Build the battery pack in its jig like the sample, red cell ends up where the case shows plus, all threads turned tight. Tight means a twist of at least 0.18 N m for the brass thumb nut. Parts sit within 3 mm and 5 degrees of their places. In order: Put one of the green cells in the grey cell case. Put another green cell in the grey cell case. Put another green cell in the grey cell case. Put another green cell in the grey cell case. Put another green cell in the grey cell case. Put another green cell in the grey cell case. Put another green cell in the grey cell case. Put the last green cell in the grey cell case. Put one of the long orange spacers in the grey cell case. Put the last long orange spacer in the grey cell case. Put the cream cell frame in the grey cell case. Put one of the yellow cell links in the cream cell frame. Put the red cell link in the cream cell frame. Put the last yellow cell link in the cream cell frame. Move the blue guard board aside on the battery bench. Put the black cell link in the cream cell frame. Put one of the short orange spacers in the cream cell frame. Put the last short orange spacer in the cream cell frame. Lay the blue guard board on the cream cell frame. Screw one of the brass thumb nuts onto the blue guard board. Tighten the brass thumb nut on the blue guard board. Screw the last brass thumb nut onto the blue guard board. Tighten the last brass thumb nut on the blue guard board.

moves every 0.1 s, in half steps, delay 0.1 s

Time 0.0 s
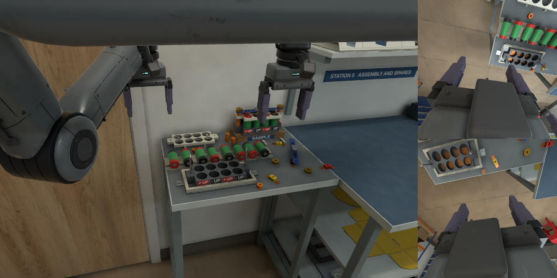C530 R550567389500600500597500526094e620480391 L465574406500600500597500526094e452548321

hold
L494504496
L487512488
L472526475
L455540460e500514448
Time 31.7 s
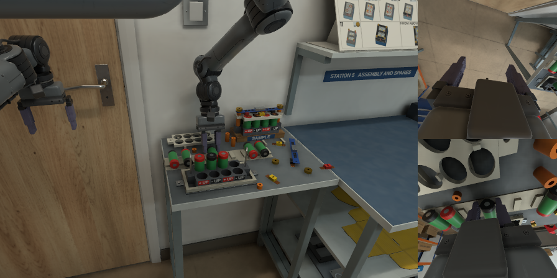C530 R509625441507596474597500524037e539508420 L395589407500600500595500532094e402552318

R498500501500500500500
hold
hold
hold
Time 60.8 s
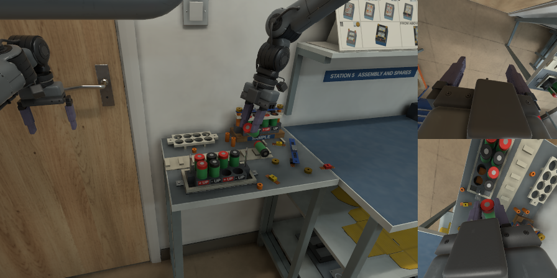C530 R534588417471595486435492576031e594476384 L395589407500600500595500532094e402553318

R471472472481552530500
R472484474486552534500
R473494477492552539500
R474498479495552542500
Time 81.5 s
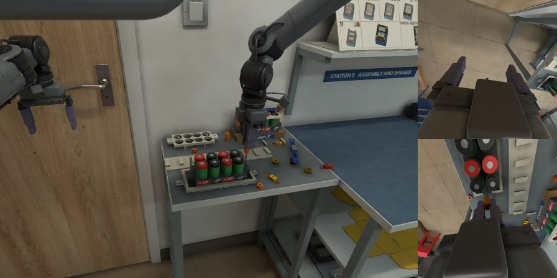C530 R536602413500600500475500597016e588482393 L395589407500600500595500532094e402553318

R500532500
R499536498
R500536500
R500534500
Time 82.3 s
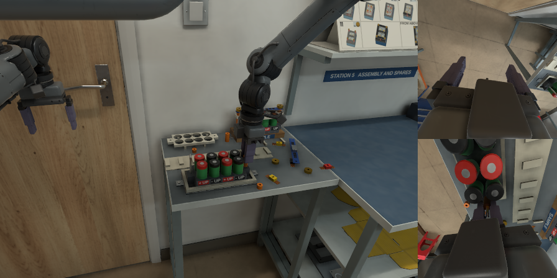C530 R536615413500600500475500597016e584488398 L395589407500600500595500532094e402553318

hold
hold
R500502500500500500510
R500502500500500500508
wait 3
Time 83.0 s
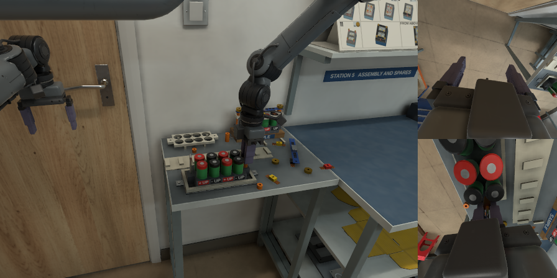C530 R536615413500600500475500597024e584488398 L395589407500600500595500532094e402553318

hold
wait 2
R500484500
R500464500
R500440500
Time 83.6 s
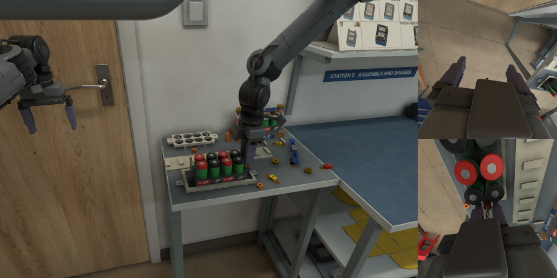C530 R536613413500600500475500597024e585487396 L395589407500600500595500532094e402553318

R501424502
R498428511
R493444523500500500505
R488470544
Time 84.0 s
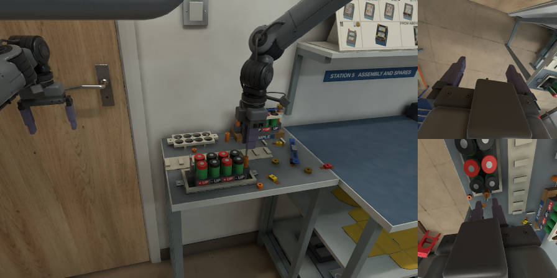C530 R536598414500600500475500597024e589480392 L395589407500600500595500532094e402553318

R485496566
R480518583e457516555
R476530592e445522563
R476534597e442524560
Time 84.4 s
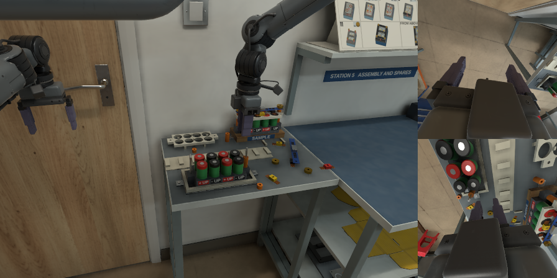C530 R532598430500600500475500597029e581483402 L395589407500600500595500532094e402553318

R478538596
R478538596
R475536595
R476536592
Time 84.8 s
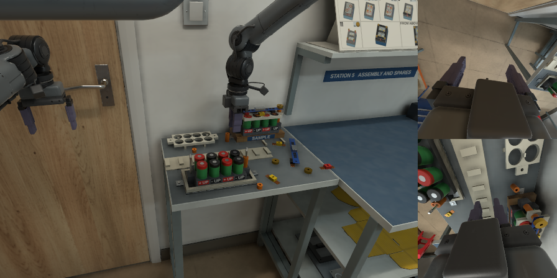C530 R527607451500600500475500597029e566490414 L395589407500600500595500532094e402553318

R480536585
R488536557
R496532527
R503520508
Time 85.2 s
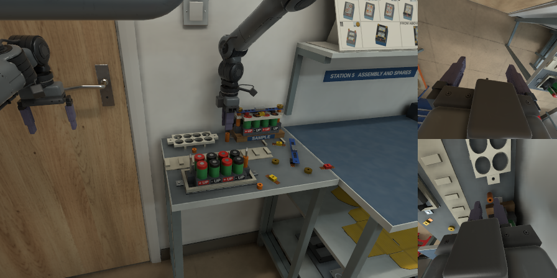C530 R523614467500600500474500597029e553497420 L395589407500600500595500532094e402553318

hold
hold
hold
hold
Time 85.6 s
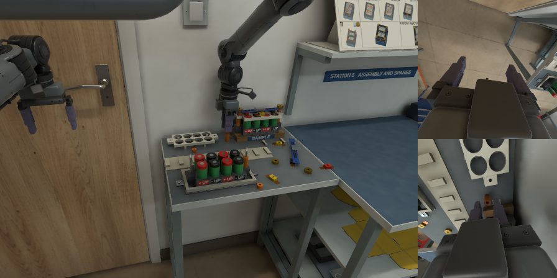C530 R523616467500600500475500597029e552497420 L395589407500600500595500532094e402553318

R500500500
R500504500
R499514498
R499524498
R499530498
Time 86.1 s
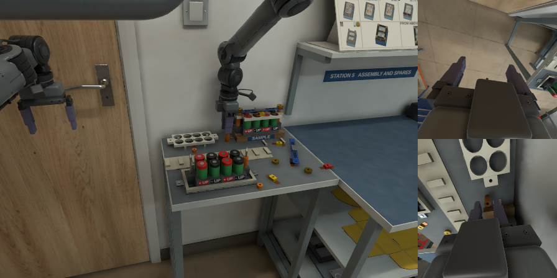C530 R523619467500600500475500597029e551499420 L395589407500600500595500532094e402553318

R498528501
R500522500
R500512500
hold
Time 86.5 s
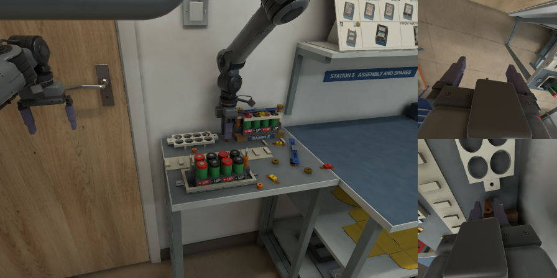C530 R523624467500600500475500597029e548502419 L395589407500600500595500532094e402553318

R501502502
R501500502500500500471
R500500500
hold
hold
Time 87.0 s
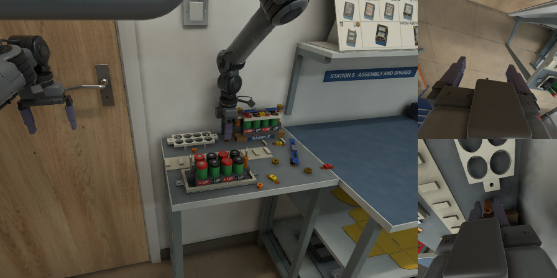C530 R523624467500600500475500597029e548503419 L395589407500600500595500532094e402553318

hold
hold
hold
hold
R497484492
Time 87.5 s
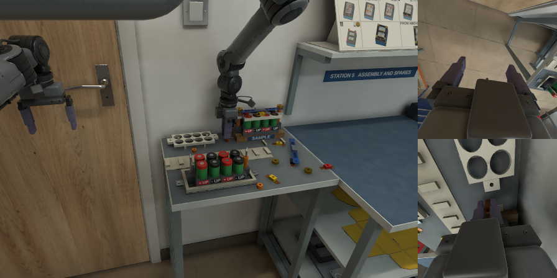C530 R523624467500600500475500597016e548503419 L395589407500600500595500532094e402553318

R492468482e528470501
R480460458
R467460433
R462462418
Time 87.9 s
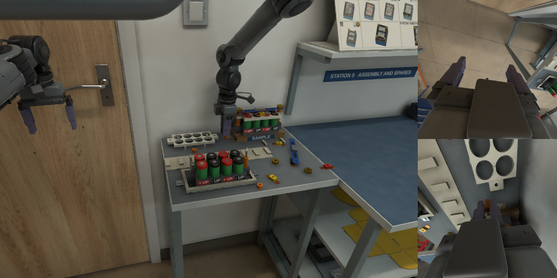C530 R520617460500600501475499597016e557496418 L395589407500600500595500532094e402553318

R461462416
R459460417
R459462417
R461462416
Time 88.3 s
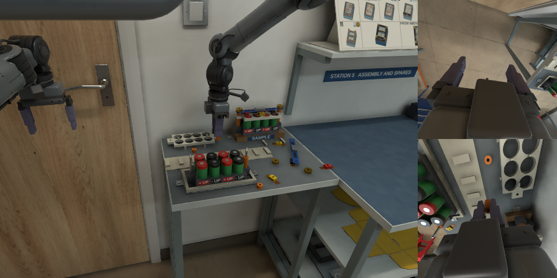C530 R511608442500600501475499597016e564493415 L395589407500600500595500532094e402553318

R462462418
R460462419e497494503
R459462417e490494508
R459462417
